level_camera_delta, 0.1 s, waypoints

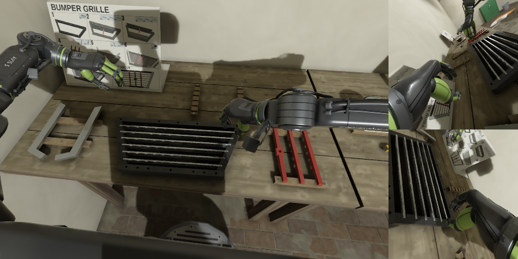R 117 451 319, 3 99 15, -68 -9 73, 25, tips 15 27 124, 24 67 125, 6 67 125, -10 40 66, -21 39 60. L -281 424 484, 42 91 2, -91 42 -6, 39, tips 15 -20 124, 24 -74 125, 7 -74 125, -10 -40 66, -22 -39 59. Base. Head 6 55. Camera 542, 0 82 57, 100 0 0

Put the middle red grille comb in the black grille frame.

R536501497501482497500t500499500i500500500m500500500l500500500 L500500500501500499499t500500500i500500500m499501500r500500500l500500500 B500500500 E502500
